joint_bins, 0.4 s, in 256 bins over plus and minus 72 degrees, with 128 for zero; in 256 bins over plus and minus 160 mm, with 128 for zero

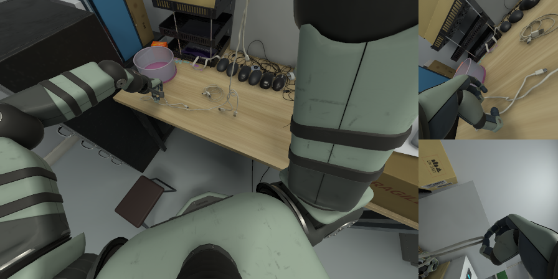R joints 157 -15 -55 18 -47 -87 56, 473 -254 1387, 16 -61 -77, 65 -52 55, 0, tips 13 33 91, 16 44 92, 5 38 53, -9 36 47. L joints 108 16 66 75 42 3 -53, 641 30 816, 8 -3 -100, -89 44 -8, 24, tips 13 -15 90, 13 -65 91, 5 -37 62, -8 -34 55. Torso joints 568. Camera 116 -21 1282, 45 -16 -88, -33 -94 0

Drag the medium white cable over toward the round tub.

128 128 128 128 128 128 128 1 128 128 128 128 128 128 128 128 128 128 128 128 130 117 131 137 132 134 139 64 128 131 129 128 128 129 128 128 129 128 128 129 128
